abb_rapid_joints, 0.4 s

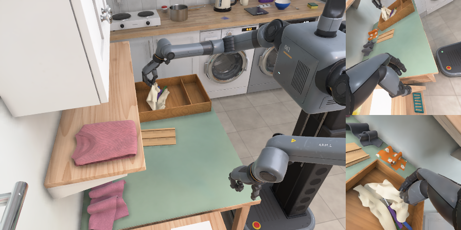R joints 26 56 -18 82 54 -63 11, 644 -452 965, -7 0 -100, 100 2 -7, 0, tips 17 45 121, 24 57 124, 6 57 124, -13 53 121. L joints 12 104 -34 135 96 -41 -27, 393 296 962, -10 19 -98, -43 88 21, 43, tips 17 -17 124, 26 -77 125, 6 -76 125, -13 -40 67. Torso joints 736. Base. Camera 681 720 1699, -9 -76 -64, -99 16 -5
T_ROB_R: MoveAbsJ [25.5,56.2,-17.8,82.0,54.1,-62.7,10.9], vmax, fine, tool0;
T_ROB_R: g_MoveTo 0.0;
T_ROB_R: Set_thumb [16.7,45.2,120.8];
T_ROB_R: Set_index [24.4,57.3,124.3];
T_ROB_R: Set_middle [5.6,56.5,123.5];
T_ROB_R: Set_ring [-13.1,52.7,120.8];
T_ROB_L: MoveAbsJ [11.5,103.7,-34.2,135.3,96.0,-41.3,-26.8], vmax, fine, tool0;
T_ROB_L: g_MoveTo 42.8;
T_ROB_L: Set_thumb [16.7,-17.0,123.7];
T_ROB_L: Set_index [26.2,-76.5,125.0];
T_ROB_L: Set_middle [5.6,-76.2,124.9];
T_ROB_L: Set_ring [-13.1,-40.2,66.8];
Set_torso [735.7];
Set_base [0.0,0.0,0.0];

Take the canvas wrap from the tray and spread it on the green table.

T_ROB_R: MoveAbsJ [26.1,57.3,-16.8,82.1,55.2,-63.5,10.1], vmax, fine, tool0;
T_ROB_R: Set_thumb [19.9,61.4,113.3];
T_ROB_R: Set_index [23.4,43.7,118.9];
T_ROB_R: Set_middle [5.6,52.0,121.6];
T_ROB_R: Set_ring [-13.2,52.6,120.8];
T_ROB_L: g_MoveTo 42.5;
T_ROB_L: Set_thumb [16.8,-16.8,123.7];
T_ROB_L: Set_index [26.0,-77.0,124.9];
T_ROB_L: Set_middle [5.6,-76.1,125.0];
T_ROB_L: Set_ring [-13.2,-40.0,66.7];
